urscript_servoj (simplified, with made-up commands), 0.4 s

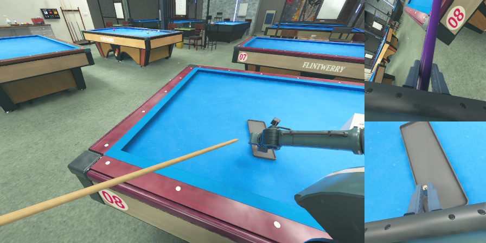R joints 62 84 -95 99 28 -50 -84, 443 -579 47, 48 -49 -73, -72 -70 0, 10. L joints 115 100 -134 72 -14 66 -172, 403 548 179, 66 -65 -38, -50 -1 -87, 23. Torso joints 372. Base. Head -24 36. Camera 110 -35 555, 74 -33 -59, -41 -91 0
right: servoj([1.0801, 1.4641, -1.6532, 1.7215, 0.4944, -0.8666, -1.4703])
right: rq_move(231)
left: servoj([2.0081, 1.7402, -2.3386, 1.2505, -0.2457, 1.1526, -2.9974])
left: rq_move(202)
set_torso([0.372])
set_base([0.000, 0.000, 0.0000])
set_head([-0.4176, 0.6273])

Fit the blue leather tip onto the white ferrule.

right: servoj([1.1044, 1.4337, -1.6769, 1.6574, 0.5142, -0.8360, -1.4910])
right: rq_move(255)
left: servoj([2.0069, 1.7449, -2.3300, 1.2568, -0.2587, 1.1466, -2.9976])
left: rq_move(254)
set_torso([0.373])
set_base([0.000, 0.000, -0.0001])
set_head([-0.4164, 0.6272])
